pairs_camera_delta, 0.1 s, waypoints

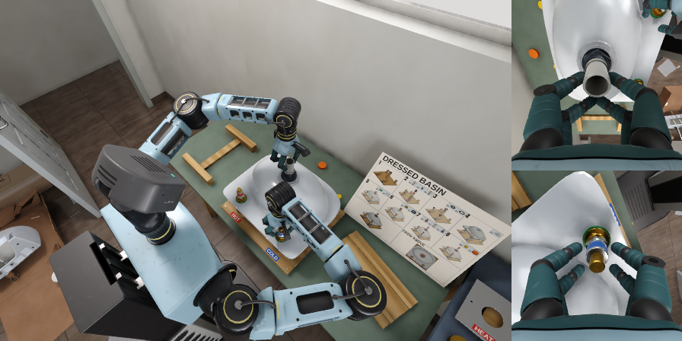R 85 202 906, 7 58 81, -97 22 -7, 38, tips 19 -27 131, 19 27 131, -19 27 131, -19 -27 131. L 104 -31 892, 7 58 81, -73 58 -36, 25, tips 19 21 131, 19 -21 131, -19 -6 127, -19 6 126. Base. Camera 1013, -7 -58 -81

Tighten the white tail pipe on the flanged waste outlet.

R: position x=-1 y=+0 z=+0 rotation rx=-0.1 ry=-0.3 rz=-0.5 grip=-1 thumb thumb_x=+0 thumb_y=+0 thumb_z=+0 index index_x=+0 index_y=+0 index_z=+0 middle middle_x=+0 middle_y=+0 middle_z=+0 ring ring_x=+0 ring_y=+0 ring_z=+0 | L: position x=+9 y=-5 z=+2 rotation rx=+2.1 ry=+17.1 rz=+23.9 grip=-16 thumb thumb_x=+0 thumb_y=-13 thumb_z=-4 index index_x=+0 index_y=+21 index_z=-8 middle middle_x=+0 middle_y=+5 middle_z=-2 ring ring_x=+0 ring_y=-5 ring_z=-3 | base forward=+0 left=+0 turn_left=+0.0
